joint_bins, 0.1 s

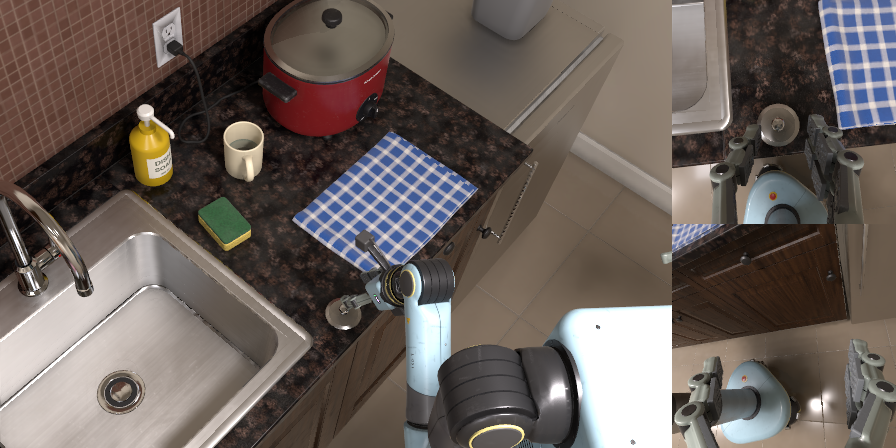R joints 11 37 84 -98 81 -43, 482 -326 970, 27 69 -67, 67 -64 -39, 104. L joints -6 -1 134 -20 -101 -152, 378 312 1012, 42 32 -85, 60 -80 0, 44. Torso joints 578. Camera -331 534 2266, 56 -13 -82, -9 -99 9

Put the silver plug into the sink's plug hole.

128 128 129 128 128 128 255 127 128 128 128 128 128 109 127
